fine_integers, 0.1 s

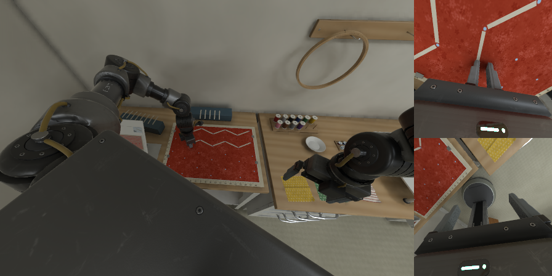R 353 -155 1109, 0 0 -100, 0 -100 0, 110. L 416 346 826, 0 -2 -100, -58 -82 2, 16. Base. Head 32 56. Camera 109 37 1519, 47 30 -83, 53 -85 0
35327,-15473,110857,-31391,-3,-35,11000,41583,34600,82557,29718,-9475,105,1634,0,0,0,5581,9782

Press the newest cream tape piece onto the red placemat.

35436,-15446,110803,-31394,-4,-15,11000,41646,34537,82246,29685,-9472,115,1629,2,0,-1,5573,9779
